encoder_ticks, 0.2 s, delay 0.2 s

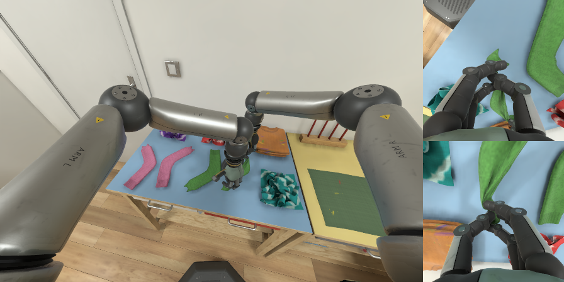R joints 102 22 -121 74 -68 18 55, 630 -194 849, 0 0 -100, 5 100 0, 0, tips 0 -6 143, 23 -8 142, 0 11 148, -23 -13 139. L joints 101 -5 -110 88 -69 12 36, 461 -92 849, -1 0 -100, 85 53 0, 0, tips 0 -2 139, 23 13 139, 0 -15 149, -23 9 140. Torso joints 680. Base. Camera 139 -4 1411, 72 -2 -69, -3 -100 0
3213,2303,672,2891,1277,2249,2676,0,0,-6,143,23,-8,142,0,11,148,-23,-13,139,3199,1987,796,3052,1258,2183,2453,0,0,-2,139,23,13,139,0,-15,149,-23,9,140,680,0,0,2048

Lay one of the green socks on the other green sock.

3205,2205,669,2815,1276,2287,2705,0,0,20,125,23,-13,139,0,-14,137,-23,-13,138,3222,2081,773,3128,1275,2179,2429,0,0,-19,127,23,13,138,0,12,137,-23,11,138,680,0,0,2048
